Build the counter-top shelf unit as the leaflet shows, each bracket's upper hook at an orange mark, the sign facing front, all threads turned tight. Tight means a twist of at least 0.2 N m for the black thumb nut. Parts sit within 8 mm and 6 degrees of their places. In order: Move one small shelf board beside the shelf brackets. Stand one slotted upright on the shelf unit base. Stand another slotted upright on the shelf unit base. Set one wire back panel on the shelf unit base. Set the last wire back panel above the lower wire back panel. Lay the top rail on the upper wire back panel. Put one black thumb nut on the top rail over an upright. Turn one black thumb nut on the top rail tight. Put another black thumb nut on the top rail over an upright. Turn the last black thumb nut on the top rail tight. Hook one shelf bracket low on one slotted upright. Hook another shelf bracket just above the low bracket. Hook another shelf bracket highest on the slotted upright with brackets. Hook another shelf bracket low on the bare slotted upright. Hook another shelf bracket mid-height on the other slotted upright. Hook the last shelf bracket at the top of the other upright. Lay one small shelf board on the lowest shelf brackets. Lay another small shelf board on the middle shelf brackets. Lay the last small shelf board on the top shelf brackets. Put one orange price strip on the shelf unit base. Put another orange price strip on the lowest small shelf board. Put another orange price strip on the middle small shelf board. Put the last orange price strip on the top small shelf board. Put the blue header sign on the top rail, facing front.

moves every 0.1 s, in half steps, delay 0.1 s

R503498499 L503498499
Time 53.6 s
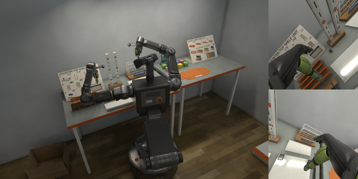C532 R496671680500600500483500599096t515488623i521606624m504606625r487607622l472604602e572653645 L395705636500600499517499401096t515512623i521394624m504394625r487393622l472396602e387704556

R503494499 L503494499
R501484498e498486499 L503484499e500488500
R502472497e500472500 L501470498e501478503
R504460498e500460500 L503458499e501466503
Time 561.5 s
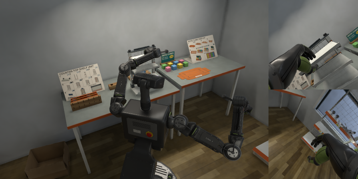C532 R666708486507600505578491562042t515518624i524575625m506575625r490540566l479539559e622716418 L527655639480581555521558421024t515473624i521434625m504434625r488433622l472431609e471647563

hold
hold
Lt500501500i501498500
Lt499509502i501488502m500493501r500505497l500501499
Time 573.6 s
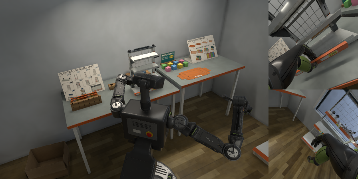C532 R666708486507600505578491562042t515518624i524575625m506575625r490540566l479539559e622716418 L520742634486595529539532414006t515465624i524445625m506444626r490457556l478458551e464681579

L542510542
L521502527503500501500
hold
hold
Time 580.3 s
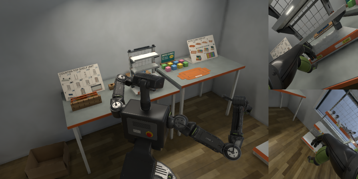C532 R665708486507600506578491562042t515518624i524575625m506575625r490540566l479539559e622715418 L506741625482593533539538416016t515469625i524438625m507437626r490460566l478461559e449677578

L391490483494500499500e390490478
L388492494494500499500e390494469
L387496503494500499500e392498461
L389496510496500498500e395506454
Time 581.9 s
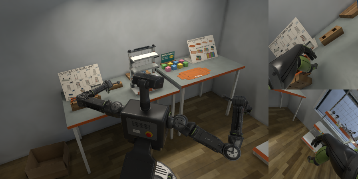C532 R665708486507600506578491562042t515518624i524575625m506575625r490540566l479539559e622716418 L408736632489597523540525412016t515469625i524438625m507437626r490460566l478461559e384695533

L390500509498500497500
L391502501498500497500e490526464
L390502497497500499500e492526472
L393506493497500499500
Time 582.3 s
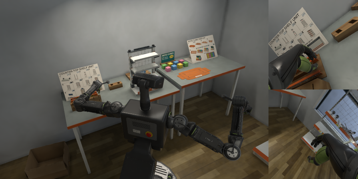C532 R665708486507600506578491562042t515518624i524575625m506575625r490540566l479539559e622715418 L384737633491597520540523411016t515469625i524438625m507437626r490460566l478461559e381700526

L393510490497500499500
L397514488497500499500
L403518487497500499500
L423518489
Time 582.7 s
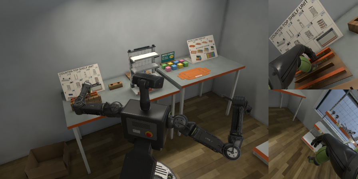C532 R665708486507600506578491562042t515518624i524575625m506575625r490540566l479539559e622715418 L364739630492598518540520411016t515469625i524438625m507437626r490460566l478461559e380701523

L445514491
L472508496500500500500
hold
hold
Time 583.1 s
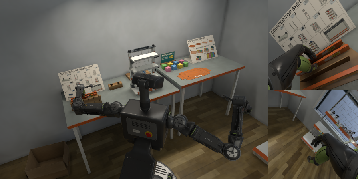C532 R665708486507600506578491562042t515518624i524575625m506575625r490540566l479539559e622715418 L354742629493598518540519410016t515469625i524438625m507437626r490460566l478461559e380701523

hold
hold
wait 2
L504500502
L507500503
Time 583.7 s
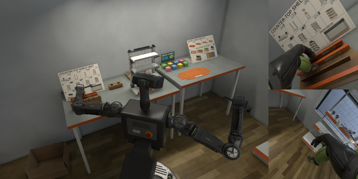C532 R665708486507600506578491562042t515518624i524575625m506575625r490540566l479539559e622715418 L354742629492598518540519410016t515469625i524438625m507437626r490460566l478461559e380701523

hold
hold
hold
L502500503498500501500
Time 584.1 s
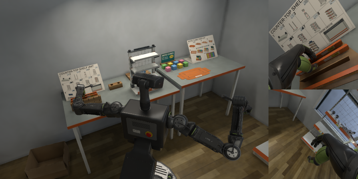C532 R665708486507600506578491562042t515518624i524575625m506575625r490540566l479539559e622715418 L355742629492598518540519410016t515469625i524438625m507437626r490460566l478461559e380701523

L503504505498502501500
L504508507499502503500
L504508507499502503500
L505508504
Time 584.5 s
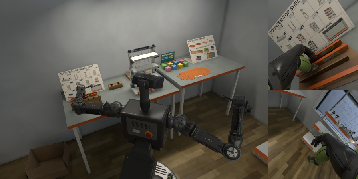C532 R665708486507600506578491562042t515518624i524575625m506575625r490540566l479539559e622715418 L355744630491598517538519410016t515469625i524438625m507437626r490460566l478461559e381701524

L504510502
L501510502
L501510502
L501510502
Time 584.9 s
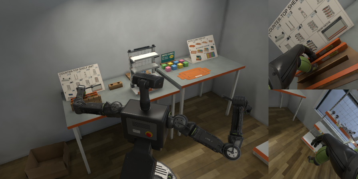C532 R665708486507600506578491562042t515518624i524575625m506575625r490540566l479539559e622715418 L356746630491598517538519410016t515469625i524438625m507437626r490460566l478461559e381700524

L501508502
L501508502
hold
hold
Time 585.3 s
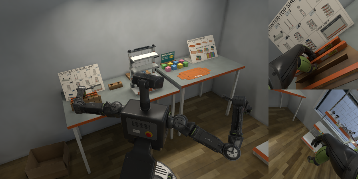C532 R665708486507600506578491562042t515518624i524575625m506575625r490540566l479539559e622715418 L356748630491598517538519410016t515469625i524438625m507437626r490460566l478461559e381700524

Lt500498500i500501500m500502500
Lt500494500i500505500m500506500
hold
Lt500494500i500505500m500506500
Lt500498500i500505500m500502500
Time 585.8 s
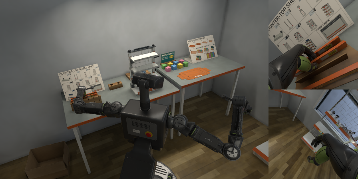C532 R665708486507600506578491562042t515518624i524575625m506575625r490540566l479539559e622715418 L356748630491598517538519410008t515465625i524442626m507442626r490460566l478461559e381700524

Lt501496498i499502499m500503498
Lt501491497i499503499m499504498r500500498l501500499
Lt502487496i499504498m499506497r500500497l501500497
Lt501487496i499505498
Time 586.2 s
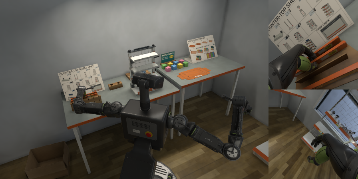C532 R665708486507600506578491562042t515518624i524575625m506575625r490540566l479539559e622715418 L356748630491598517538519410006t515464624i524443626m506443626r490460565l479461559e381700524

Li499506498m500507497r500500497
Lr500500497l501499497
L501490502
L501478502r500500497e501508497
